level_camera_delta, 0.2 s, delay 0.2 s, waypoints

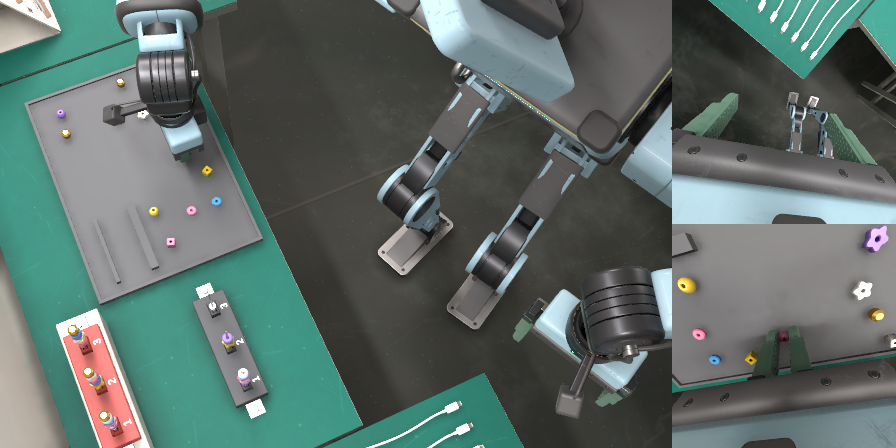R -188 1279 667, 0 100 0, -42 0 91, 14. L 314 1044 268, 0 100 0, -77 0 64, 110. Base. Camera 2099, 4 92 39, 100 -4 0

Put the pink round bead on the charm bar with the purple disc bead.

R507462473500500500497 L500500500 B500500500
